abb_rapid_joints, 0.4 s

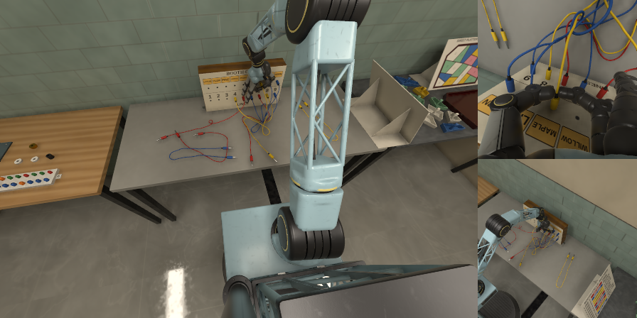R joints 5 37 9 89 -30 47 -81, 842 -64 160, 19 -27 -94, -17 94 -30, 1, tips 0 -16 157, 30 108 169, 0 9 159, -30 108 170. Torso joints 494. Base. Camera 7 193 781, 52 -8 -85, -14 -99 0
MoveAbsJ [5.3,37.1,9.0,89.4,-29.9,47.0,-80.6], vmax, fine, tool0;
g_MoveTo 1.2;
Set_thumb [0.0,-15.6,156.9];
Set_index [30.3,108.3,169.3];
Set_middle [0.0,9.0,159.2];
Set_ring [-30.3,107.7,170.3];
Set_torso [494.4];
Set_base [0.0,0.0,0.0];

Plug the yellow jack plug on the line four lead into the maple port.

MoveAbsJ [5.0,38.6,8.9,86.8,-29.8,48.0,-80.7], vmax, fine, tool0;
g_MoveTo 0.3;
Set_thumb [0.0,-2.3,149.1];
Set_index [30.3,98.5,175.1];
Set_middle [0.0,-12.5,145.3];
Set_ring [-30.3,101.8,173.5];
